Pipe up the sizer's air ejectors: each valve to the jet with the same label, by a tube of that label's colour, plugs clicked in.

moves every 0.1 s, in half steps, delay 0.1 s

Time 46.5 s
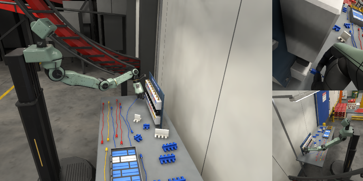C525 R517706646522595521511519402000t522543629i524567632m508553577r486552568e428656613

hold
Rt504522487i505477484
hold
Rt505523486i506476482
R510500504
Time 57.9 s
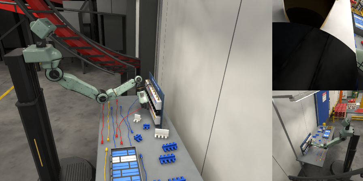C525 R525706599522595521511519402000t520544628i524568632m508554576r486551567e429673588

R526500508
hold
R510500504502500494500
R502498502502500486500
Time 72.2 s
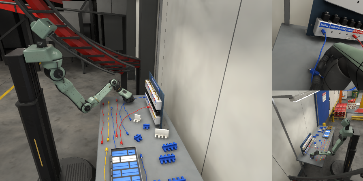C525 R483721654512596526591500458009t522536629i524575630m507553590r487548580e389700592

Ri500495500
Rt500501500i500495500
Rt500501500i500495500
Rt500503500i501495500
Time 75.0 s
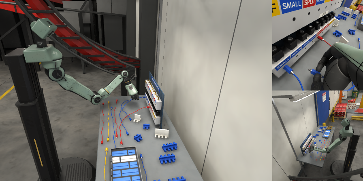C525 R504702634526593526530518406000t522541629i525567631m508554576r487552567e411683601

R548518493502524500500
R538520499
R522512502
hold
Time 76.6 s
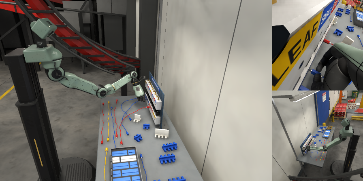C525 R519706633527594523517519403000t522541629i525567631m508554576r487552567e424669604

Rt502508497i502492495
Rt502509497i502491495
R504500502t502512495i503488493
R504498504500504506500t503519490i504481488m500500501r500499501
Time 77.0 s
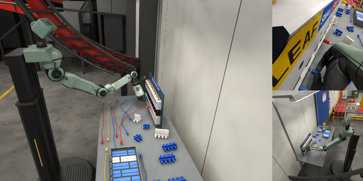C525 R519706633527594523517519403000t522541629i525567631m508554576r487552567e424669604

R506494506500508514500t504524485i504476482
R512492506
R514496506t505525485i505475481m500500499r500501499
R518498506500500500500
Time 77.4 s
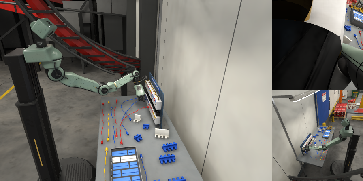C525 R519706634522595521511519403000t521542628i525567632m508554577r487551568e428663606

R524498506i505475482
R526498506
R526500508
R526500508
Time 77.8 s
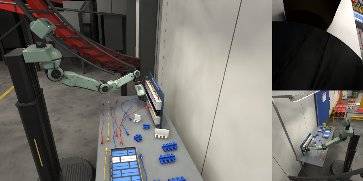C525 R521706634521595521511519402000t518543628i525568632m508554576r487552567e429660607

R522500506500498498500
R512500504500498492500
R504500502502498486500
R500500500504498480500
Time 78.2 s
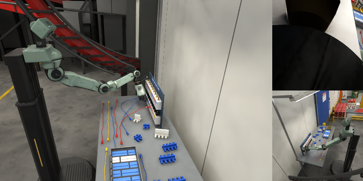C525 R522706634525594521512519402000t519543628i525568632m508554576r487552567e429661607

R498500500504500478500
R498498500502500486500
R500496500500500494500
hold
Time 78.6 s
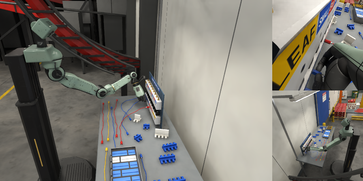C525 R521706634536591523514519403000t519543628i525567632m508554576r487552567e423670604

hold
R500496500t503513494i502486492
R500498500t500499500i500499500
R498500500i500501500
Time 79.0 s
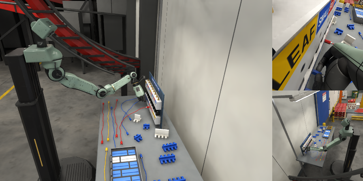C525 R521706634536591523514519403000t519543629i524567632m508554576r487552567e423670605

R496502500t500499500
R488502500t500499500i500501500
R476496498t500498500i500501500
R466480496t500495500i500505499m500500501r500500501
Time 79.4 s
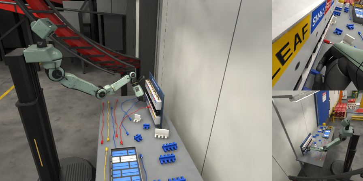C525 R519706634536590523514519403001t519541629i524569633m508554576r487552567e421673604

R460468493t501492500i499510498m500499506r500498505
R446474493t502491501i499510498m500498509r500499506
R434488493500498498500t502495500i499506499m500498509r500499506
R440498493t502499500m500500507r500499506
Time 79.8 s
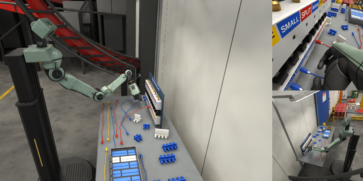C525 R509701633537590524515519403014t520533629i523579631m508552583r487551572e417677603

R454504493m500501505r500498505
R476506496t501501500r500498505
hold
hold
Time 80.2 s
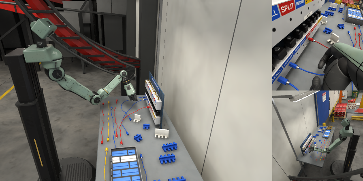C525 R501701632537590524516519403014t522533629i523580631m508553589r487548579e410684601

hold
R500498500
R500492500e500492500
R500480500e500480500
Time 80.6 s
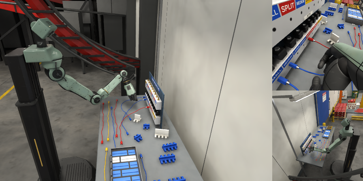C525 R501700632537590524515519403014t522533629i523580631m508553589r487548580e410683601

R500466500e500468500
R500454500e502460500
R500450500e502458502
R500458500e500460500
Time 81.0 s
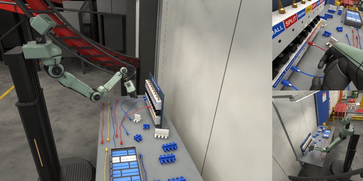C525 R501691632537590524515519403014t522533629i523580631m508553589r487548580e410675602

R500460500e500460500
R500462500e498462498
R500462498e498462498
R500460498e500460500
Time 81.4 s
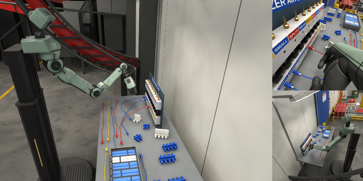C525 R501683632537590524515519403014t522533629i523580631m508553589r487548580e410669602

R500460500e500460500
R500462500e498462500
R500462500e498462500
R500460500e500460500
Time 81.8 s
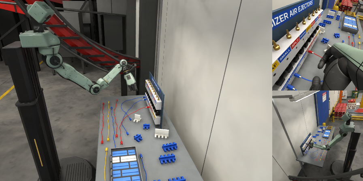C525 R501674632537590524515519403014t522533629i523580631m508553589r487548580e410658602

R500466500e498462498
R498478500e496470498
hold
R500500500
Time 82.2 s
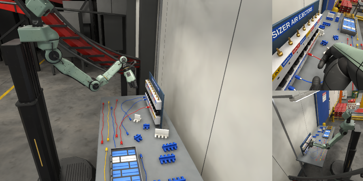C525 R501668632537590524515519403014t522533629i523580631m508553589r487548580e410652601

hold
hold
hold
R500510486500504500500
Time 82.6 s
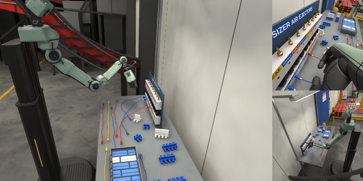C525 R501669632537590524515519403014t522533629i523580631m508553589r487548580e410652601

R500526468500510502500
R499546446500516504500
R497560428500522504500
R493568414500526504500
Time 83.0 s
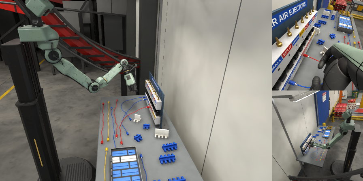C525 R501678620538591519504519402014t522533629i523580631m508553589r487548580e408656596

R487570412498528504500
R481570412498528506500
R479568414498528506500
R475568414498528506500
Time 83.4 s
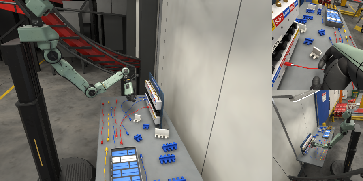C525 R498692603537592512485519403014t522533629i523580631m508553589r487548580e406660589

R471566416498526504500
R469560420496524504500
R467552430496524504500
R473540448498518504500
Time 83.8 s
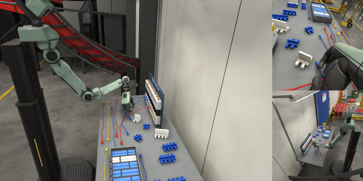C525 R491706584536593503466516408014t522533629i523580631m508553589r487548580e401666580

R480528466498512504500
R492512482
hold
R500500500
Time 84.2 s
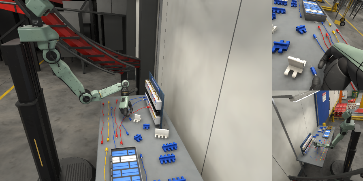C525 R488711578534594499458515410014t522533629i523580631m508553589r487548580e398668577

hold
R500500498t500498500i500502500
R502504482498498508500
R502512468496496516500t500498500
R504528474498498514500
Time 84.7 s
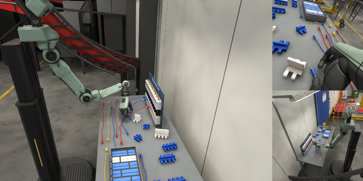C525 R488712574528596498459511409017t522532629i523582631m508553589r487548580e400667576

R504540488498498506500
R502536496
R500524500500500500500
R500512500
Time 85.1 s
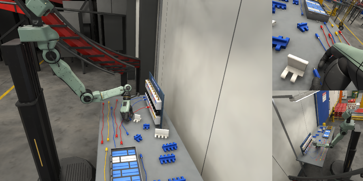C525 R488720573526597498459509409017t522531629i523582631m508553589r487548580e401666576

hold
hold
hold
R500500500t500502500i500498500
Rt500505500i500495500
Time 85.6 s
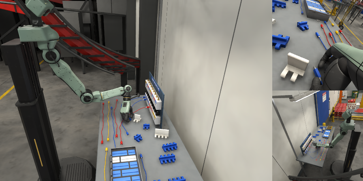C525 R488720572526597498459509409017t522531629i523581631m508553589r487548580e401666575

hold
Ri501495500
Ri501495500
Rt500501500i501495500
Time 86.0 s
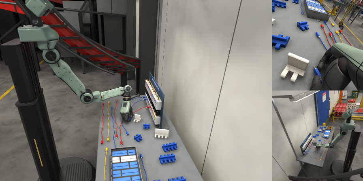C525 R488720572526597498459509409009t522536629i524576631m508553589r487548580e401666575

Rt500502500i500495500
Rt500503500i500495500
Rt500503500i500495500
Rt500503500i501495500
